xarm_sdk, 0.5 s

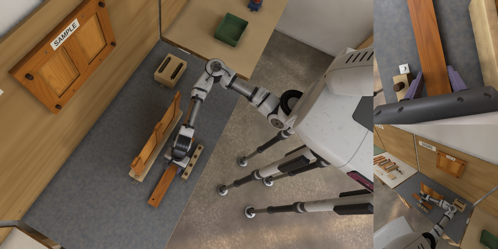R 493 439 17, -6 33 -94, 98 18 0, 51. Base. Camera 386 633 1143, 16 -35 -92, -78 -61 9
arm.set_servo_cartesian([493.4, 439.5, 17.1, -179.7, -19.4, 100.3])
arm.set_gripper_position(397)
base.move(0.0, 0.0, 0.0)

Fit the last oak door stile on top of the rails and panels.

arm.set_servo_cartesian([494.3, 434.3, 47.1, -179.8, -19.4, 100.3])
arm.set_gripper_position(308)
base.move(0.1, -0.1, 0.0)
